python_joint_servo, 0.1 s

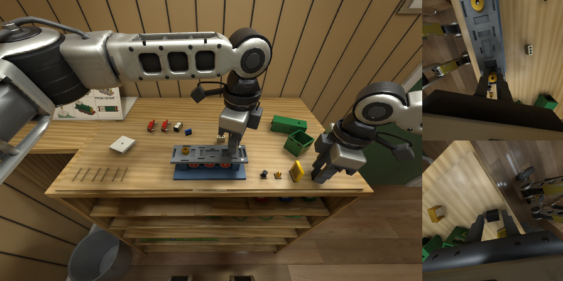R joints 95 72 -101 122 88 -84 -19, 359 -289 37, 0 0 -100, -94 35 0, 40. L joints 98 5 -90 90 98 -90 152, 390 -57 107, -1 -1 -100, 92 -40 0, 18. Torso joints 397. Base. Head 0 45. Camera 121 0 393, 71 0 -71, 0 -100 0
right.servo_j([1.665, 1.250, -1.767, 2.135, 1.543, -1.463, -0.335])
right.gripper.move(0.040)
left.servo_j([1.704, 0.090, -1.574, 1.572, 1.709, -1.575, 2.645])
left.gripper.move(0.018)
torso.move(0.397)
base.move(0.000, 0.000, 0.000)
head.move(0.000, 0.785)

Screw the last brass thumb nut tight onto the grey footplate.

right.servo_j([1.649, 1.249, -1.774, 2.133, 1.527, -1.447, -0.334])
left.servo_j([1.687, 0.090, -1.586, 1.576, 1.692, -1.560, 2.646])
left.gripper.move(0.009)
